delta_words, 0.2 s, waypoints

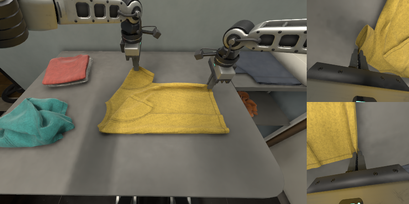R 234 359 388, 0 99 12, 1 -12 99, 3. L -72 320 459, -1 100 9, -1 9 -100, 4. Base. Head 0 50. Camera 1174, 0 77 64, 100 0 0

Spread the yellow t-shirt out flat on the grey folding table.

R up 6 near 7 tipaway 2 open 3 L up 19 near 19 tipaway 2 open 2 B500500500
